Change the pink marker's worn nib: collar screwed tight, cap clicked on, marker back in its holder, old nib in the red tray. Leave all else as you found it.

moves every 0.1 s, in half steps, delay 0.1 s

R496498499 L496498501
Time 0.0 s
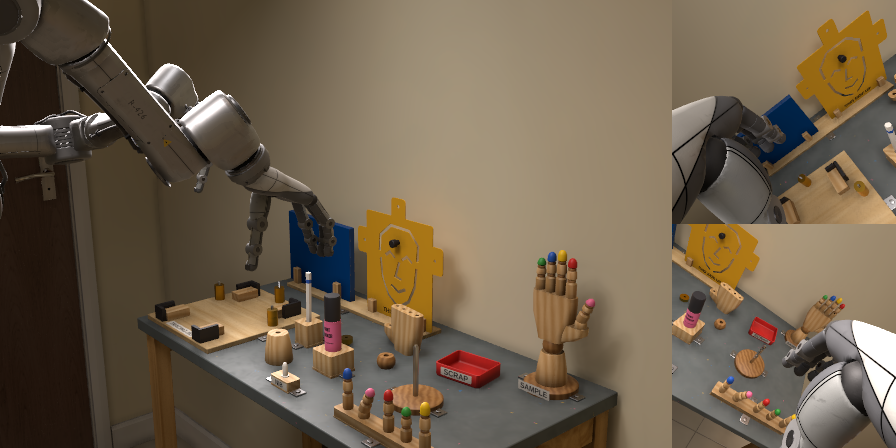C514 R477589555500600500581500559104t509490633i525612635m507613635r489613631e406491484 L441589686500600500419500441104t509510633i525388635m507387635r489387631e348569716

B503500505
B511500516
B521500532
B531500548
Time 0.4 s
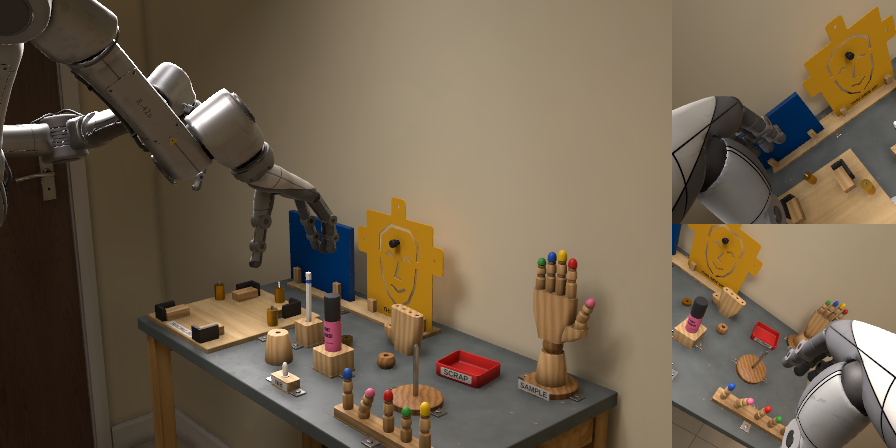C514 R479588561500600500579500561104t509490633i525612635m507613635r489613631e409491487 L438588691500600500421500439104t509510633i525388635m507387635r489387631e347569718

B539500560
B544500567
B546501570
B545501571
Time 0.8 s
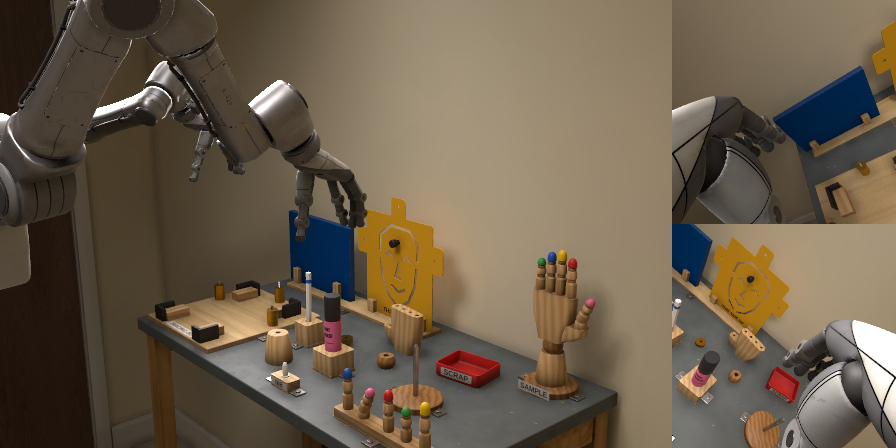C514 R493589602499600500567501574104t509490633i525612635m507613635r489613631e435491513 L430589723500600500433500426104t509510633i525388635m507387635r489387631e335569730

B542501566
L494496497 B536500556
B528500543
B517500527
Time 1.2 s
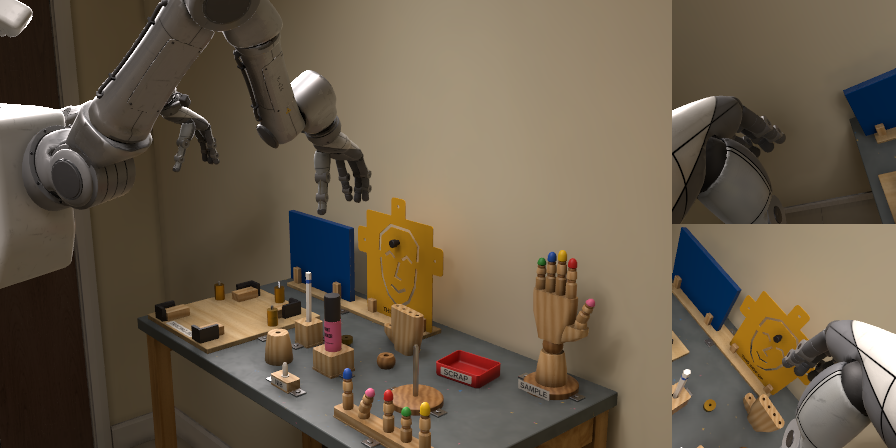C514 R498589644500600500552501585104t509490633i525612635m507613635r489613631e457490548 L414589751500600500447500415104t509510633i525388635m507387635r489387631e318569742

hold
R494494491
hold
hold
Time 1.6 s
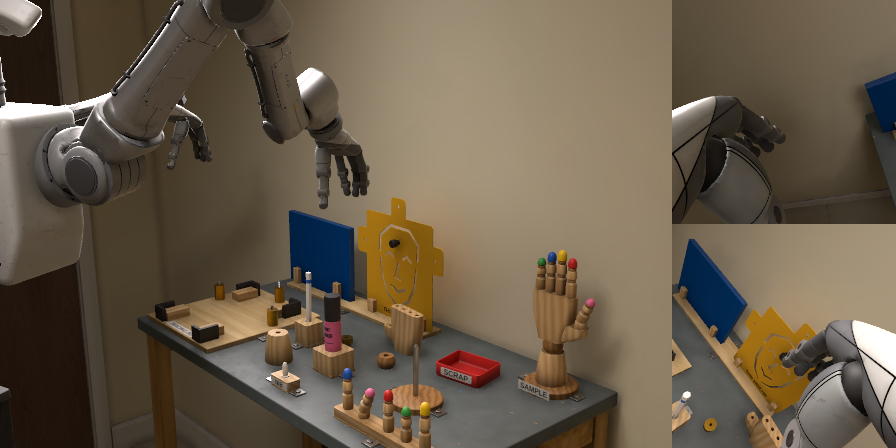C514 R497588650500600500550500587104t509490633i525612635m507613635r489613631e461490556 L410588755500600500450500413104t509510633i525388635m507387635r489387631e314569745

hold
hold
hold
hold
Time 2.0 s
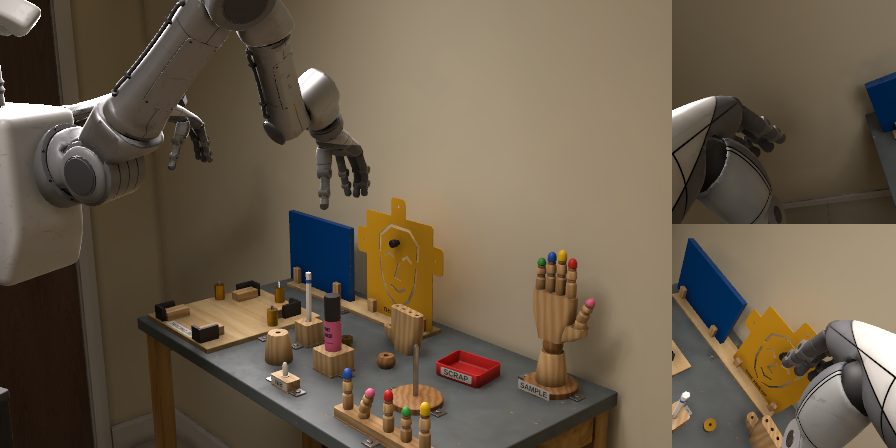C514 R498589651500600500550501587104t509490633i525612635m507613635r489613631e462491557 L411589756500600500450500413104t509510633i525388635m507387635r489387631e314569744

R495496495
hold
Rr499489501
Rr499455493
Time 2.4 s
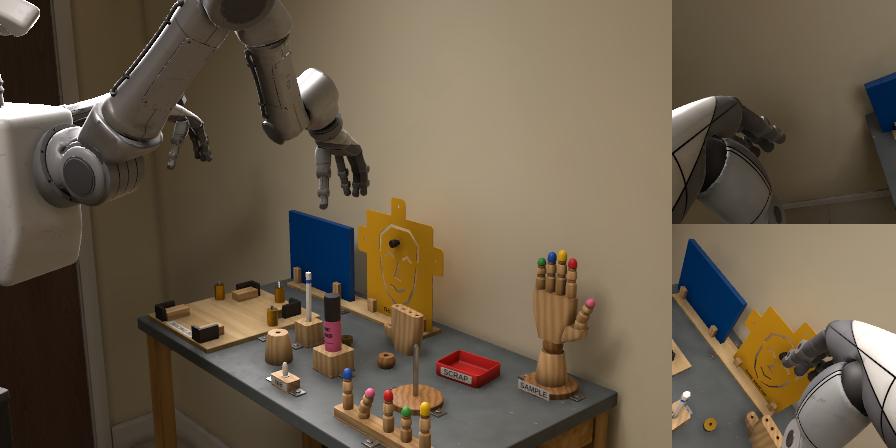C514 R498589650500600500550500587104t509490633i525612635m507613635r489613631e462491557 L411589755500600500450500413104t509510633i525388635m507387635r489387631e314569745

Ri501500500r500437468
Rr501445443
Rr502474449
hold
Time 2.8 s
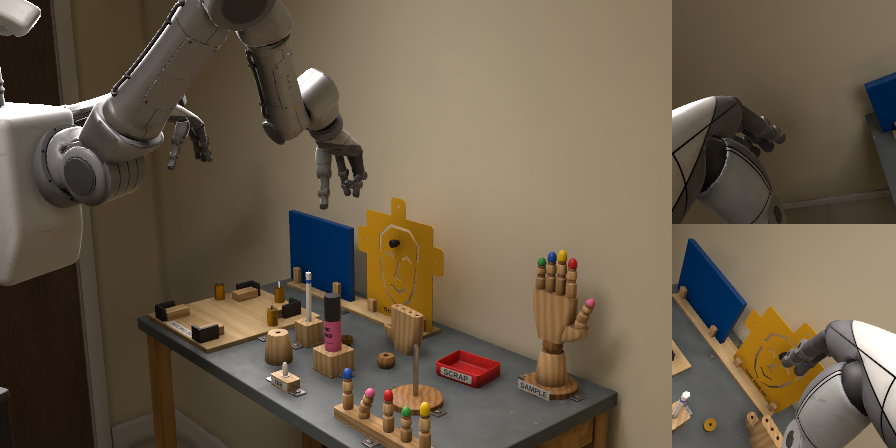C514 R498589651500600500550500587104t509490633i526612635m507613635r489543580e462491557 L411589755500600500450500413104t509510633i525388635m507387635r489387631e314569745

hold
Rr500501497
hold
Lr499511501
Lr499545493
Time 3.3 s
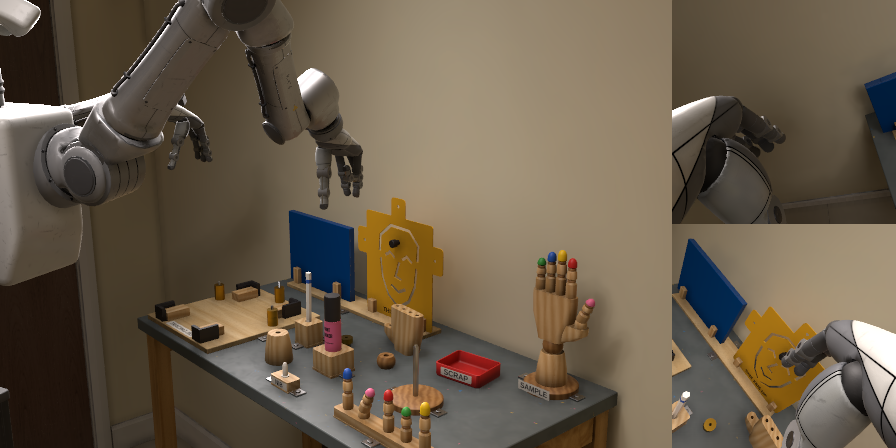C514 R498589651500600500550500587104t509490633i526612635m507613635r489544571e462491557 L411589755500600500450500413104t509510633i525388635m507387635r489387631e314569745

Li501500500r500563468
Lr501555443
Lr502526449
hold
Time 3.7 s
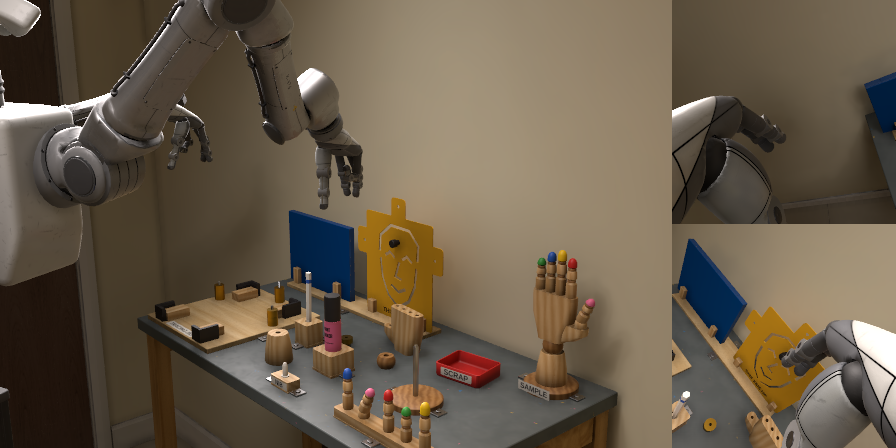C514 R498589651500600500550500587104t509490633i526612635m507613635r489544571e462491557 L411589755500600500450500413104t509510633i526388635m507387635r489456588e314569745

hold
R496500497t500502501i500499500 L498500498t500498501i500501500r500500497
R495508493500506500500t501506501i500496501m500496500 L505502487499500496500t501494501i500504501m500504500
R494520487500512500500t501509501i500493501m500493500 L513506472495500493500t501491501i500508501m500507500
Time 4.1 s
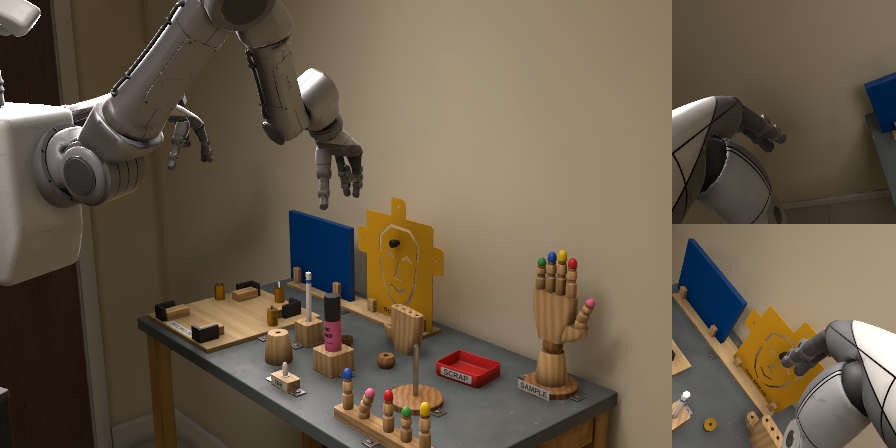C514 R498589650500600500550500586104t509491633i526611635m507613635r489544571e462491557 L411589755500600500450500413104t509509633i526389635m507387635r489457572e314569745

R494538477500518500500t502510500i500490500m500490500 L526510450492502488500t502490500i500510500m500510500
R494554468500526500500t501507500i500489500m500489500 L537514432491502482500t501493500i500511500m500511500
R491568462500532498500i500491499m500489500 L546518419490502480500i500509500m500511500
R489576459500536498500t500502499i500491500m500489500e540552495 L548522415486502477500t500498499i500509500m500511500
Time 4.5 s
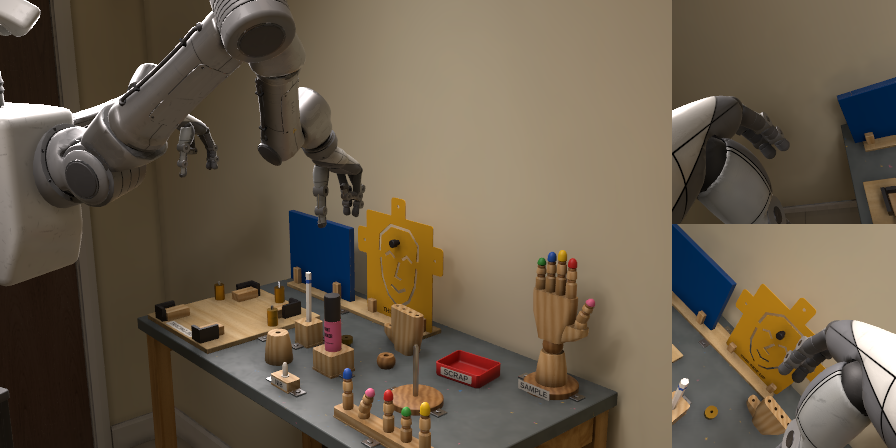C514 R497601644500600500566500575080t511502634i526598636m506599635r489544571e471505548 L420592741512599493449500414080t511498634i526402636m506401635r489457571e319576743

R488580457500538500500t501505500i500490500m500489500e526512535 L549522412486502477500t501495500i500510500m500511500
R488582457500538500500t501509500i500495500m500495500e523494559 L549522412486502477500t501491500i500503500m500505500
R488574465500532500500t502510500i500496500m500495500e532516547 L549522412484502475500t502490500i500503500m500505500
R491568472500526500500t500501500i500498500e539550520 L552524408484502475500t500499500i500502500
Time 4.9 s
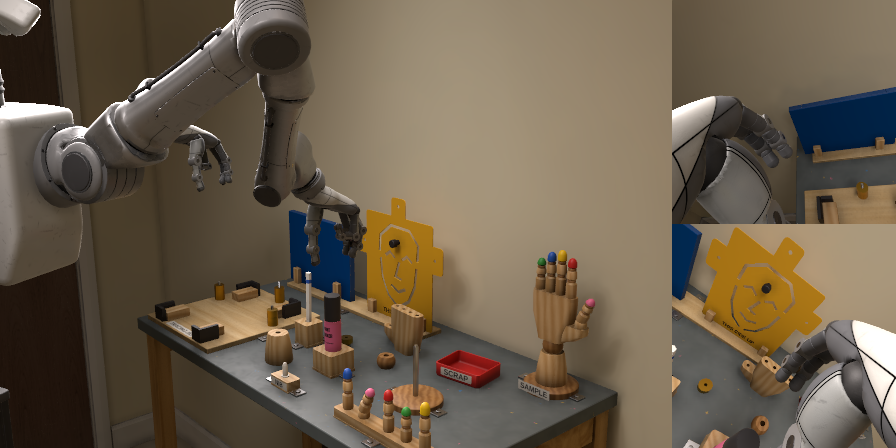C514 R495616637500600500582500558065t512508634i526589636m506590635r489544571e475506554 L430596725526595484448500414066t512492634i526410636m506410635r489457571e325584739

R495550483500514500500t500515499i499489499m500489498r500500498e535560496 L554524406486502475500t500485499i499512499m500511498r500499498
R498534489500506500500t500501500i500499500m500499500r500499500 L555524404486502477500t500499500i500501500m500501500r501500500
R497514495t500503500 L550522406484502477500i500500499e538556458
L550524410484502475500t500503500i501496500e535556454
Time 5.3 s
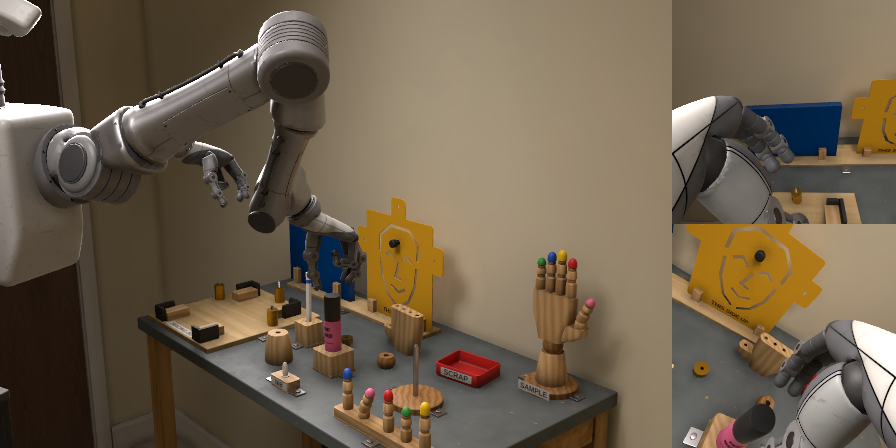C514 R495626634500600500587500549051t513517634i525584635m506584635r489543570e482517555 L443602704541587474447500415051t513484634i525416636m506416635r489457570e335597732

L549524412484502475500i500499500r500500501
L551524410484502475500
R498498498 L552524408486502475500
L552526406486502475500e532556437
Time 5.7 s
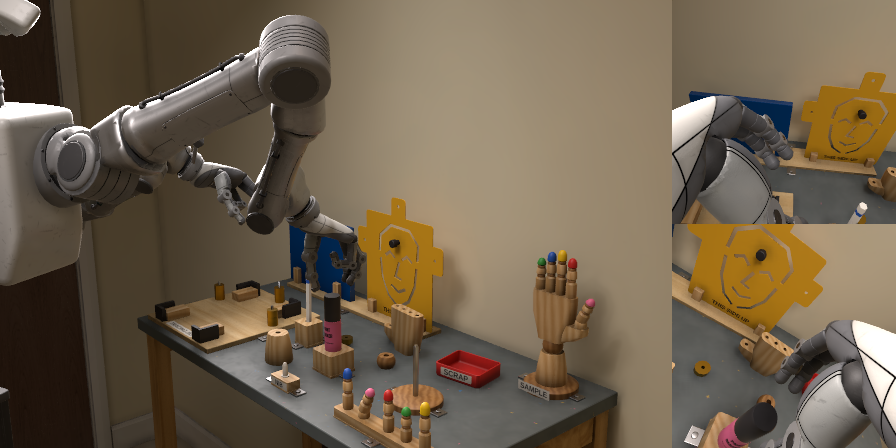C514 R495626634500600500587500549056t513515634i526587636m506587635r489543571e483518554 L454606685555575464446500416056t513486634i525413635m506413635r490457571e342609721

L552526406484502477500
L552526408484502477500
L551526410484502475500e525550423
L551530412486502477500e524534435
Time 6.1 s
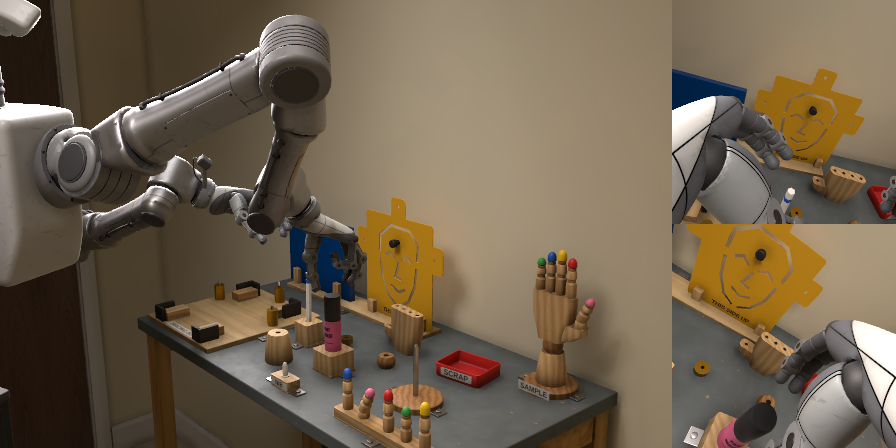C514 R495626634500600500587500550056t513515634i526587636m506587635r489543571e482518554 L467612665566561456445500417056t513486634i525413635m506413635r490457571e349621706

L550540420486502479500e523512462
L546552427487502481500e524494480
L537566442490502486500e523486494
L530576457494502489500e523482498
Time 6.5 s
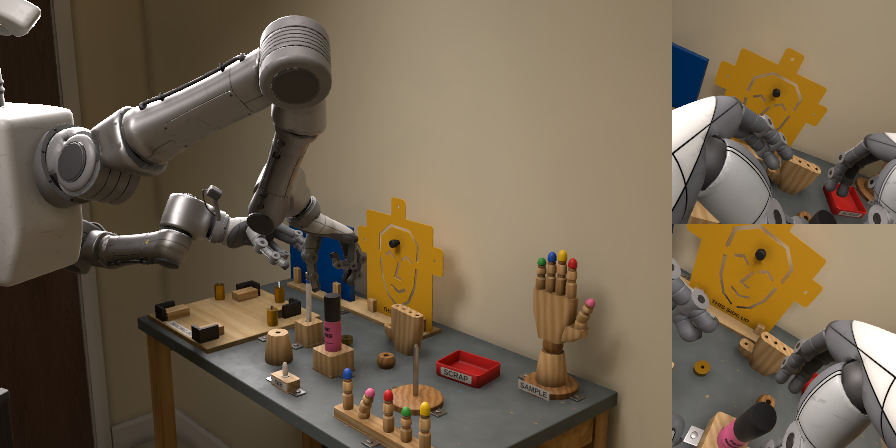C514 R495626634500600500587500549056t513515634i526587636m506587635r489543571e483518554 L479622647573546450443500418056t513486634i525413635m506413635r490457571e356623696

L524580472495500493500e521484498
L517582483e519486495
L512582490e516492491
L512576492e508506479
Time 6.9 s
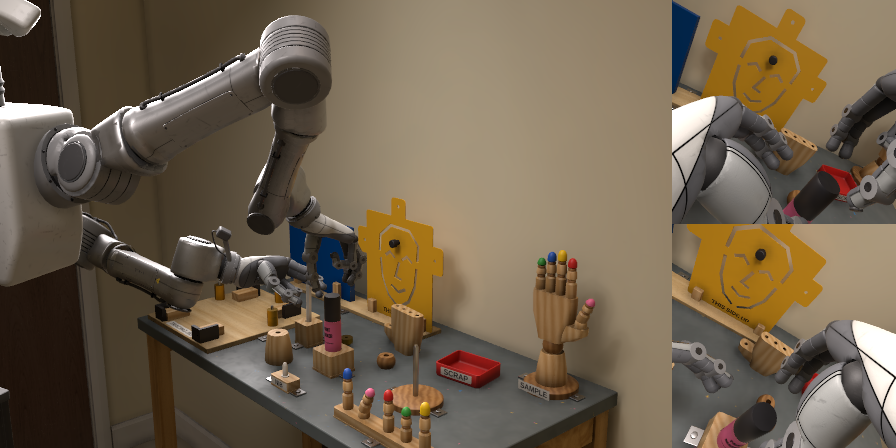C514 R495626634500600500587500549056t513515634i526587636m506587635r489543571e483518554 L483637642575542449443500418056t513486634i525413635m506413635r490457571e359621695

L507562495e503516474
L505544497e500516478
L500522498e501508486
L498506500500500500500e501502494
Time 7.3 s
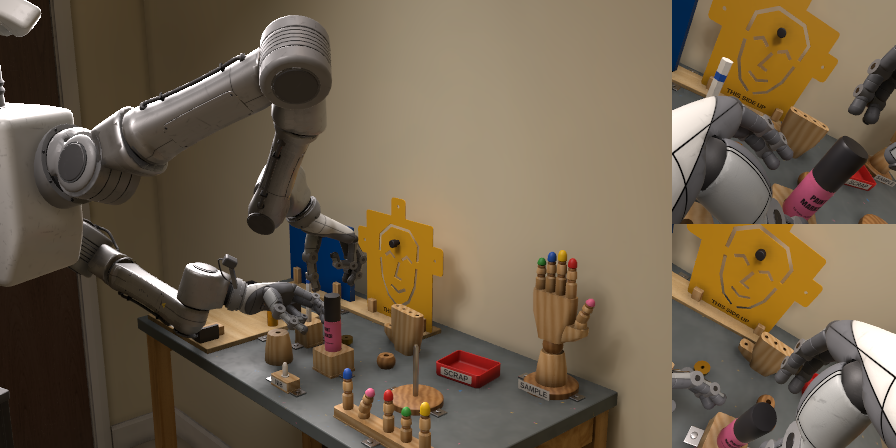C514 R495626634500600500587500550056t513515634i526587636m506587635r489543571e483518554 L485649641575542449443500418056t513486634i525413635m506413635r490457571e359624691

hold
hold
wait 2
R494496497 L496496499
R494494497
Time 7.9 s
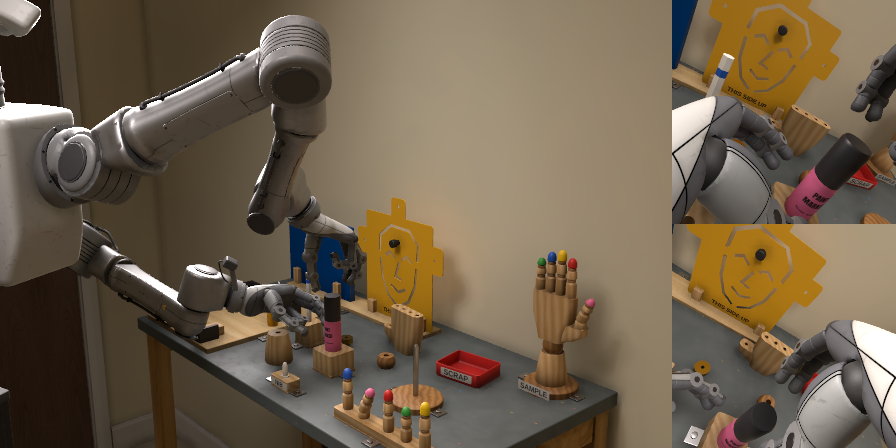C514 R495626634500600500587500549056t513515634i526587636m506587635r489543571e482518554 L485650641575542449443500418056t513486634i525413635m506413635r490457571e359624690

L496496499
L496496499
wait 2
L498496500
R496496499e488480518 Le505506505
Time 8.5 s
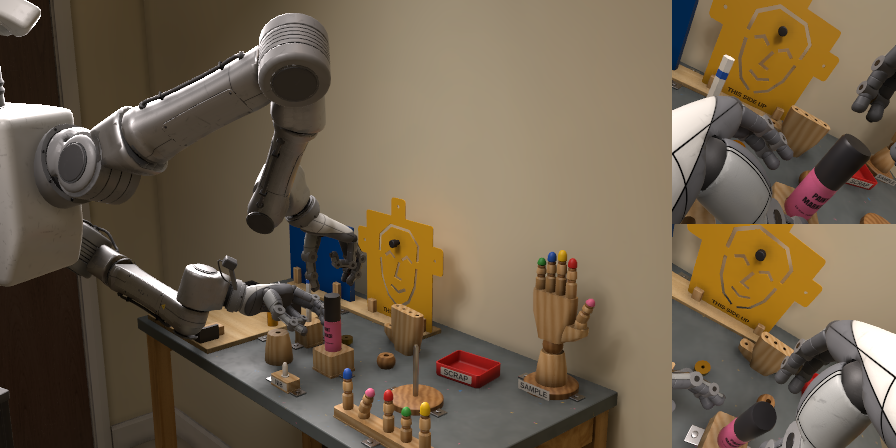C514 R494626634500600500587500549056t513515634i526587636m506587635r489543571e482517554 L485649641575542449443500418056t513486634i525413635m506413635r490457571e359624691

Re473460536 Le508512510
Re463452546 Le510518512
Re459458545 Le510518512
Re460468539 Le510518510
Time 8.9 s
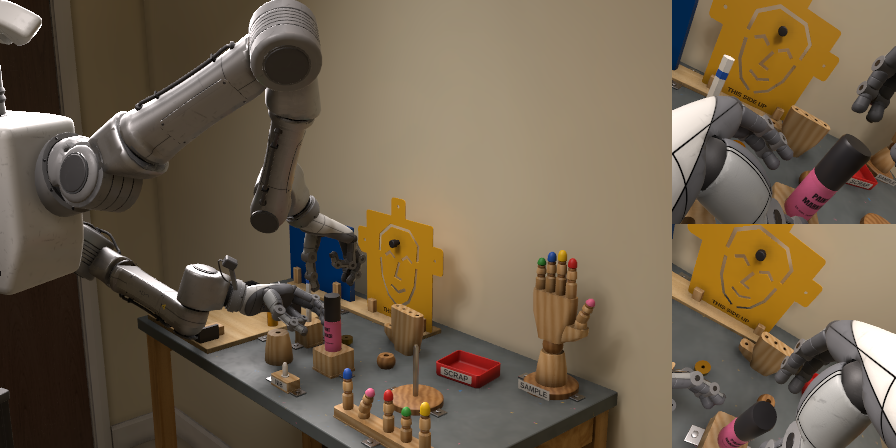C514 R494626634500600500587500550056t513515634i526587636m506587635r489543571e478511560 L485649641575542449443500418056t513486634i525413635m506413635r490457571e360627692

R498498498e464480528 L496498497e509516508
Re474490520 Le507512505
hold
L498498500
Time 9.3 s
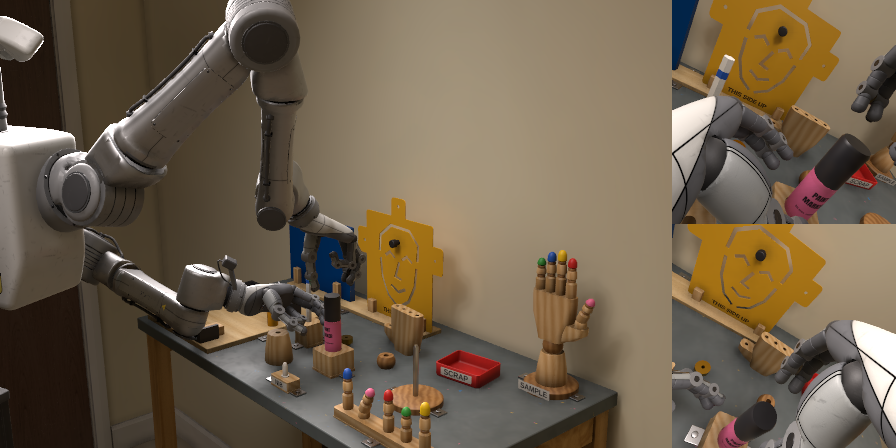C514 R494626634500600500587500549056t513515634i526587636m506587635r489543571e470506566 L485649641575542449443500418056t513486634i525413635m506413635r490457571e361630695

hold
hold
hold
R498508502t500501500i500498500m500498500 L505502497t500498500i500502500m500502500
